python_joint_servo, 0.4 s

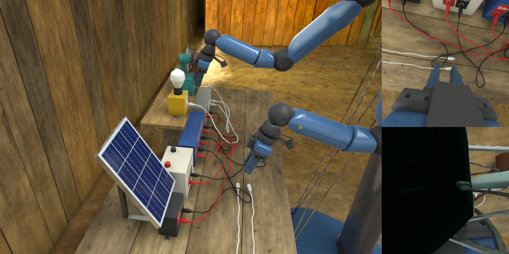R joints 5 35 75 2 -95 -5, 681 -265 221, 27 0 -96, 0 -100 0, 12. L joints 1 -11 119 0 -88 -1, 433 218 126, 35 0 -94, -1 -100 0, 28. Torso joints 752. Base. Camera 486 1047 769, 15 -84 -51, -99 -17 -1
right.servo_j([0.091, 0.605, 1.316, 0.027, -1.652, -0.086])
right.gripper.move(0.012)
left.servo_j([0.010, -0.194, 2.072, 0.006, -1.531, -0.020])
left.gripper.move(0.028)
torso.move(0.752)
base.move(0.000, 0.000, 0.000)

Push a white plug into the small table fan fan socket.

right.servo_j([0.094, 0.545, 1.422, 0.030, -1.657, -0.086])
right.gripper.move(0.000)
left.servo_j([0.011, -0.199, 2.080, 0.006, -1.530, -0.020])
base.move(0.002, 0.000, 0.002)
